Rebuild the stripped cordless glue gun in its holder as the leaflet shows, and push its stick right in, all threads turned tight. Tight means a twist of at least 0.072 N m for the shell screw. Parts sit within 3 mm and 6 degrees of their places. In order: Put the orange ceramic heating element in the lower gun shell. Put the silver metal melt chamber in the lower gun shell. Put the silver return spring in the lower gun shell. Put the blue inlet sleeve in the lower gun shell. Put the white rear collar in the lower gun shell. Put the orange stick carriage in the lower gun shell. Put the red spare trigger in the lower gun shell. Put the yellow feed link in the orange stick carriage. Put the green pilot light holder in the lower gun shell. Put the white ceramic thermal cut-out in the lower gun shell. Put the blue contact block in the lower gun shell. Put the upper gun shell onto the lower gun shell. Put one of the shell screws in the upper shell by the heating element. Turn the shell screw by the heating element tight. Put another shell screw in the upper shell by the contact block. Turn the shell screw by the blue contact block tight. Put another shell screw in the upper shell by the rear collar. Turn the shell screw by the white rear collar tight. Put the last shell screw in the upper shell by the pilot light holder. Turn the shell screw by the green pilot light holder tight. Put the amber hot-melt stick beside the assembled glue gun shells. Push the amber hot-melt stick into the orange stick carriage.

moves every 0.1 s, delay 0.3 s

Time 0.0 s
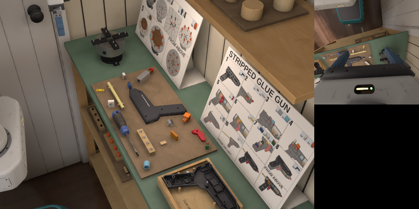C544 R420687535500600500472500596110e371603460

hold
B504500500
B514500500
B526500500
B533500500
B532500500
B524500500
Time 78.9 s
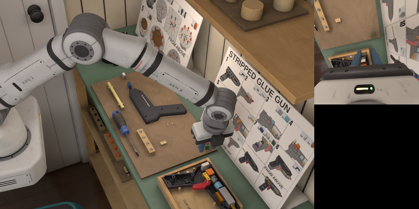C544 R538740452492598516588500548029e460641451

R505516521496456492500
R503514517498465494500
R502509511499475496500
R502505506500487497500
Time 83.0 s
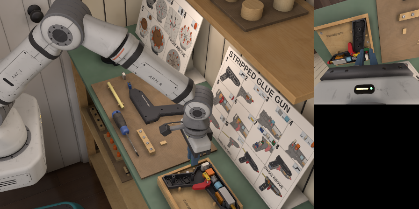C544 R524739430500600500460500591015e448629445

R500500500
hold
hold
hold
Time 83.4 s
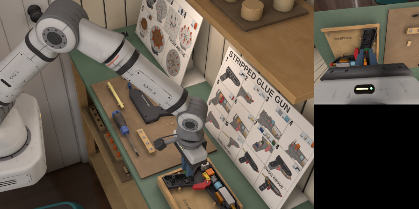C544 R523741428500600500456500590015e447629443

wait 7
R500509500
R499517500
R499519500
R500513500
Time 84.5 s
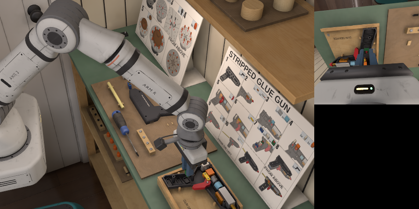C544 R523741428500600500456500590015e448630443

hold
R500502500
hold
hold
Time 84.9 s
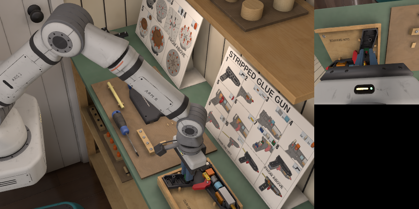C544 R523748428500600500456500590015e450632443

R500499499500500500510
R500499499500500500505
hold
hold
hold
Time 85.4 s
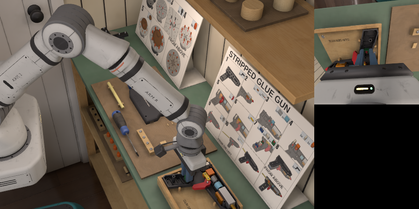C544 R523747428500600500456500590017e450632442

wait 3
R499488501
R499478503500500500518
R498478505
R496489509
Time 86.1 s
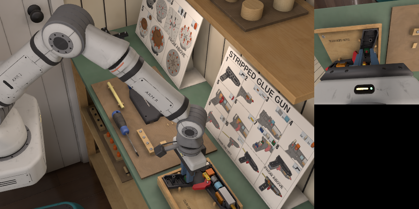C544 R523747428500600500456500590020e449631443

R491496520
R486498533
R479498547
R476499556
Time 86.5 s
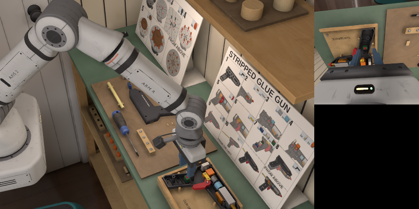C544 R521740430500600500456500590038e446627445

R474499560
R473500561
R472500561
R473500561
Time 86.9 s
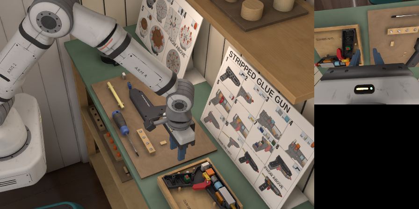C544 R512740453500600500456500590038e440622455

R474499561
R474500561
R473500561
R473500561
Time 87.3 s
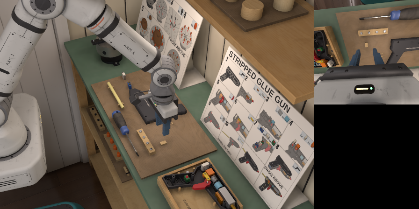C544 R501740478500600499456501590038e433618466

R474500561
R474500561
R474500561
R474499561
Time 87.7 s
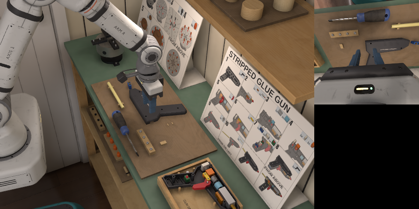C544 R491740499500600499456501590038e428616477

R474500561
R474501561
R475508559
R478515555500501501500
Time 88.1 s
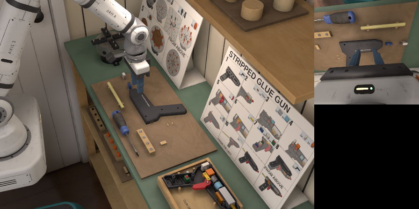C544 R480740524500600499456501590038e423617488

R483521543
R488520530501500500500
R494513515
R498504505501500500500
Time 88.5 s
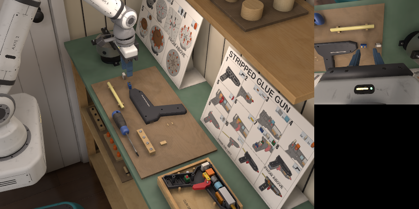C544 R470744547500600499457501590038e423622500

R500500500
hold
R500500500
hold
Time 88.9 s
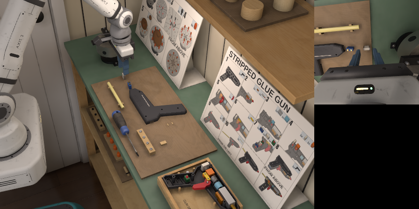C544 R468748552500600500457500590038e423624503

hold
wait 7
R499506500500502500500
R499512500500504500500
R499514500
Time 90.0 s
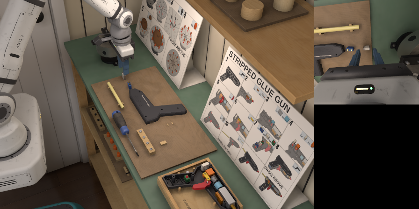C544 R468748552500600500457500590038e423624503

R500511500
R499506500
hold
R500500500
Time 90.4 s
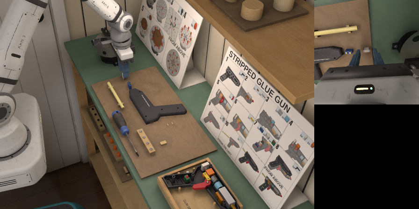C544 R468753552500600500460500592038e425626505

hold
hold
R500500500
R500500500500500500462
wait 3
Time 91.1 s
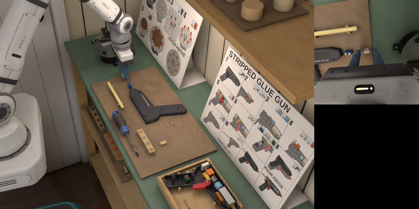C544 R467754552500600500460500592038e425627505

hold
hold
hold
hold
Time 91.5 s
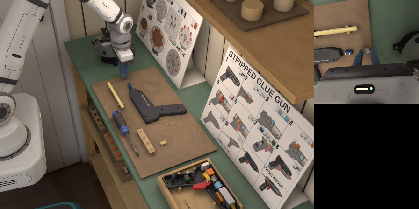C544 R467754552500600500460500592023e425627505

R501486498
R502472494
R507462480
R513463466
R519474452
R522488443500499500500
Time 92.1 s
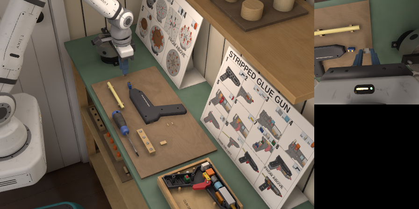C544 R469745549500600500460500592023e422622500

R523497439
R524499439
R524500439
R524501439
